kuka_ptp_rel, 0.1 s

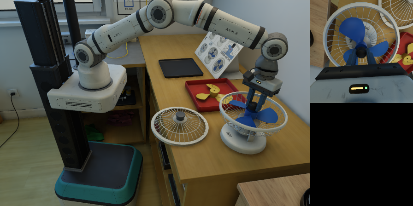R joints 16 54 52 0 75 119, 743 -200 168, 0 0 -100, -70 72 0, 29. Torso joints 476. Base. Camera 464 -886 630, -10 81 -58, 99 13 2

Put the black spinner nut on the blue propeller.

PTP_REL {A1 -0.01, A2 0.04, A3 -0.07, A4 -0.05, A5 0.03, A6 11.86}
GRIP(23.5)
